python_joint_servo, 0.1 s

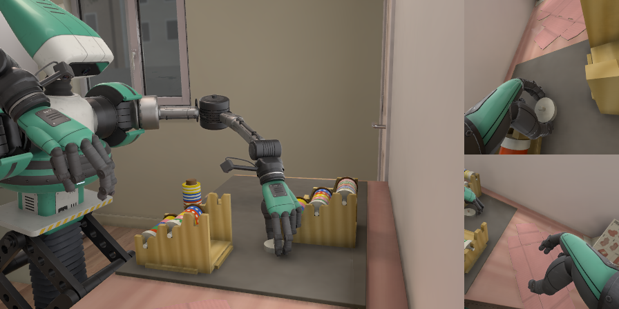R joints 104 95 -68 132 -90 77 -133, 410 -298 1090, 1 18 -98, 100 -7 0, 65, tips 15 7 124, 23 87 125, 6 87 125, -10 40 66, -22 39 59. L joints 98 34 -102 81 95 -42 -7, 602 59 874, 0 1 -100, -62 79 1, 55, tips 15 -13 124, 24 -84 125, 7 -84 125, -10 -40 65, -21 -39 59. Torso joints 227. Base. Camera 878 -764 1260, -41 89 -20, 91 41 -4
right.servo_j([1.809, 1.657, -1.184, 2.303, -1.579, 1.347, -2.330])
right.gripper.move(0.065)
right.move_thumb(0.015, 0.007, 0.124)
right.move_index(0.023, 0.087, 0.125)
right.move_middle(0.006, 0.087, 0.125)
right.move_ring(-0.010, 0.040, 0.066)
right.move_little(-0.022, 0.039, 0.059)
left.servo_j([1.708, 0.600, -1.775, 1.422, 1.661, -0.730, -0.121])
left.gripper.move(0.055)
left.move_thumb(0.015, -0.013, 0.124)
left.move_index(0.024, -0.084, 0.125)
left.move_middle(0.007, -0.084, 0.125)
left.move_ring(-0.010, -0.040, 0.065)
left.move_little(-0.021, -0.039, 0.059)
torso.move(0.227)
base.move(0.000, 0.000, 0.000)

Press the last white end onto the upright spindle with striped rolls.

right.servo_j([1.808, 1.655, -1.185, 2.301, -1.580, 1.347, -2.330])
right.move_ring(-0.010, 0.040, 0.065)
right.move_little(-0.021, 0.040, 0.059)
left.servo_j([1.701, 0.596, -1.776, 1.416, 1.659, -0.727, -0.124])
left.gripper.move(0.060)
left.move_thumb(0.015, -0.009, 0.124)
left.move_middle(0.007, -0.085, 0.125)
left.move_ring(-0.010, -0.040, 0.066)
